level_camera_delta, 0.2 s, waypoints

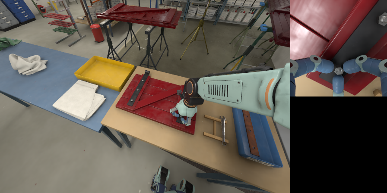R 197 536 243, 0 100 0, 96 0 -27, 17, tips 0 -17 132, 15 8 132, -14 8 132. Base. Camera 582, 0 81 58, 100 0 0

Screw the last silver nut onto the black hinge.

R500500500500442501501t500500500i501500500m499501500 B500500500
